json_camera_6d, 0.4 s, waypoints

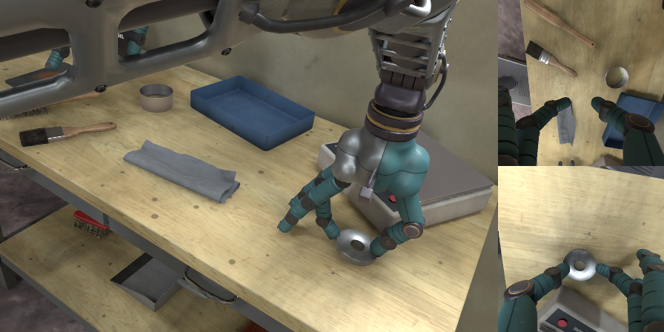R 206 133 841, -8 82 56, -90 -30 31, 58, tips 0 -40 230, 37 134 228, 0 46 233, -37 139 226. L -294 -263 1027, -8 80 59, 50 -48 72, 46, tips 0 38 232, 37 -160 210, 0 -36 234, -37 -163 208. Camera 604, 10 -82 -57
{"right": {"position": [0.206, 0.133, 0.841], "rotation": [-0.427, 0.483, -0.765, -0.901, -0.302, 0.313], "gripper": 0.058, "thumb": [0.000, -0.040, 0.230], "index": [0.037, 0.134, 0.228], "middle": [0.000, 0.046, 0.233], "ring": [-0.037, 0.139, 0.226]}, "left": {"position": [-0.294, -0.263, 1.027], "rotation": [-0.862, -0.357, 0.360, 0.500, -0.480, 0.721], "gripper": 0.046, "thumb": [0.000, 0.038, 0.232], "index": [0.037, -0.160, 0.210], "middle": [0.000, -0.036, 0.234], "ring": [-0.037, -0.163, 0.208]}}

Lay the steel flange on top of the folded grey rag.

{"right": {"position": [0.207, 0.133, 0.839], "rotation": [-0.427, 0.479, -0.767, -0.900, -0.309, 0.308], "gripper": 0.043, "thumb": [0.000, -0.017, 0.224], "index": [0.037, 0.124, 0.232], "middle": [0.000, 0.014, 0.224], "ring": [-0.037, 0.137, 0.226]}, "left": {"position": [-0.293, -0.262, 1.028], "rotation": [-0.862, -0.357, 0.360, 0.500, -0.480, 0.721], "gripper": 0.046, "thumb": [0.000, 0.039, 0.232], "index": [0.037, -0.165, 0.205], "middle": [0.000, -0.036, 0.234], "ring": [-0.037, -0.165, 0.207]}}
